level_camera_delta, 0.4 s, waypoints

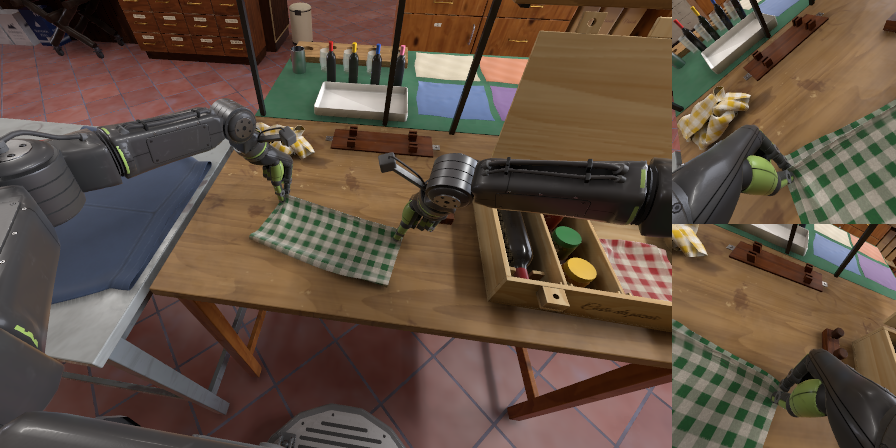R 139 500 385, -30 94 -18, 39 29 87, 0, tips 20 42 125, 19 52 126, 7 45 63, -10 43 56, -22 42 51. L -126 499 506, 4 95 -32, -37 -28 -88, 0, tips 14 -40 125, 16 -52 126, 7 -45 63, -10 -43 56, -22 -42 51. Base. Head 8 50. Camera 527, 0 77 64, 100 0 0

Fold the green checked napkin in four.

R500500500500500500510t494487499i496513500m500499511r500498510l501498507 L500500500500500500510t502510499i499488500m500501509r500502507l501502508 B500500500 E500500
